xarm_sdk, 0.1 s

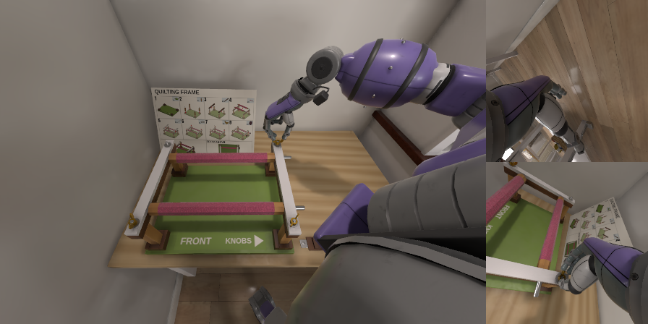R 375 -401 978, -16 -10 -98, 83 52 -19, 17, tips 15 31 124, 23 63 125, 6 63 125, -10 40 66. L -196 246 483, -65 -65 -40, 31 -70 64, 96, tips 15 12 123, 21 -106 124, 4 -106 125, -13 -107 122. Base. Head -40 50. Camera 139 -50 1326, 49 -42 -76, -64 -76 0
right.set_servo_cartesian([374.9, -401.4, 977.7, -169.1, 0.1, 121.9])
right.set_gripper_position(155)
right.move_thumb(15.3, 30.5, 123.8)
right.move_index(23.3, 63.2, 125.1)
right.move_middle(6.4, 62.8, 125.3)
right.move_ring(-9.8, 40.4, 66.1)
left.set_servo_cartesian([-195.6, 246.4, 483.2, 121.6, 41.0, -22.7])
left.set_gripper_position(850)
left.move_thumb(15.1, 12.1, 123.1)
left.move_index(21.1, -105.7, 124.2)
left.move_middle(4.0, -106.2, 125.3)
left.move_ring(-12.5, -106.9, 121.5)
base.move(0.0, 0.0, 0.0)
head.move(-40.1, 49.7)

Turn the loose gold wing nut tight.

right.set_servo_cartesian([373.3, -402.8, 977.7, -169.1, 0.1, 152.9])
right.set_gripper_position(154)
right.move_thumb(15.9, 31.0, 123.9)
right.move_index(23.3, 62.4, 125.1)
right.move_middle(6.4, 62.9, 125.3)
right.move_ring(-9.8, 40.4, 66.2)
left.set_servo_cartesian([-195.5, 246.5, 483.2, 121.6, 41.0, -22.8])
base.move(0.0, -0.1, 0.0)
